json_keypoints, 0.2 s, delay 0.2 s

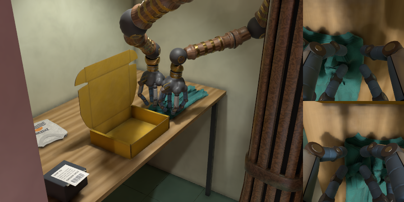R 546 -117 51, 10 2 -99, 82 -57 7, 44, tips 0 -31 179, 32 0 179, 0 32 179, -32 0 179. L 667 -106 51, -1 0 -100, 57 82 0, 44, tips 0 32 179, 32 0 179, 0 -32 179, -32 0 179. Base. Camera -461 1039 829, 64 -64 -43, -71 -70 -1
{"right": {"points": [533.3, -119.8, 170.5, 519.5, -98.8, 48.9, 571.8, -135.1, 53.5], "thumb": [0.0, -31.5, 178.7], "index": [31.6, 0.1, 178.7], "middle": [0.3, 32.0, 178.8], "ring": [-32.3, -0.2, 179.3]}, "left": {"points": [668.2, -106.4, 171.3, 685.7, -79.9, 51.1, 649.1, -132.9, 51.4], "thumb": [0.0, 32.3, 179.3], "index": [31.6, 0.3, 178.8], "middle": [0.1, -31.8, 178.7], "ring": [-31.8, 0.2, 179.0]}, "base": [0.0, 0.0, 0.000]}

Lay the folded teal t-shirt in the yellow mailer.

{"right": {"points": [535.5, -113.9, 152.8, 520.2, -93.2, 31.2, 573.3, -130.0, 35.5], "thumb": [0.0, -31.5, 179.1], "index": [31.7, 0.2, 178.7], "middle": [0.2, 32.1, 178.7], "ring": [-32.2, -0.2, 179.4]}, "left": {"points": [669.7, -101.9, 153.1, 686.0, -76.1, 32.7, 649.4, -129.0, 33.6], "thumb": [0.0, 32.8, 179.0], "index": [32.6, 0.3, 178.8], "middle": [0.1, -32.6, 178.7], "ring": [-32.0, 0.3, 178.9]}, "base": [-0.2, 0.1, 0.000]}
